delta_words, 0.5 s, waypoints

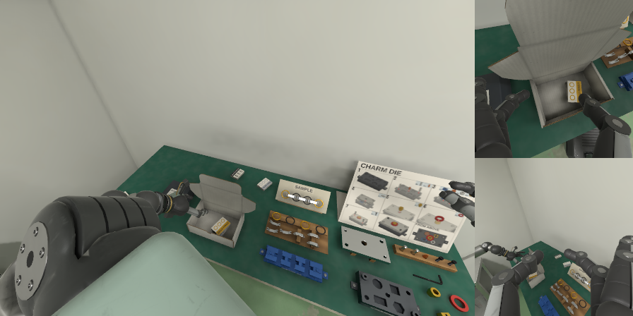R 395 264 198, -53 7 84, 84 11 53, 32, tips 0 -26 145, 23 101 131, 0 24 146, -23 101 131. L -166 632 419, 45 75 48, 74 -1 -68, 80, tips 0 50 145, 23 -101 130, 0 -47 146, -23 -101 130. Base. Camera 1655, 0 67 74, 100 0 0

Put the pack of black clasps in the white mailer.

R left 1 tipaway 0 open 1t500500500i500502499m500500500r500502499 L left 82 up 53 away 86 ccw 3 open 1t500500500i500499499m500499500r500499499 B500500500
